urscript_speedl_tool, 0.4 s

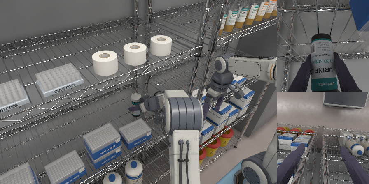R 314 588 612, 0 100 0, -81 0 -58, 80. L -14 668 737, -50 64 58, -76 0 -65, 42. Camera 711, 0 61 79, 100 -1 0

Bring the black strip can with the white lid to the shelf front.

speedl(in_tool([0.000, 0.000, 0.000, 0.00, 0.00, 0.00]), a=5) # right
rq_move(0) # right
speedl(in_tool([-0.035, 0.000, -0.029, 0.00, 0.00, 0.00]), a=5) # left
rq_move(136) # left
